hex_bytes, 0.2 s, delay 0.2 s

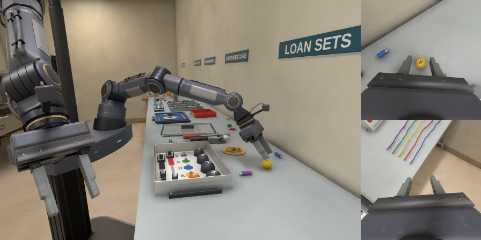R -174 194 293, 44 79 -44, -71 0 -70, 51. L 308 307 715, 50 81 -32, -55 0 -84, 47. Base. Camera 366, -1 24 97, 100 3 0

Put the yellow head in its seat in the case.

80080080080080080089A79C8078A78008008007CC800800800
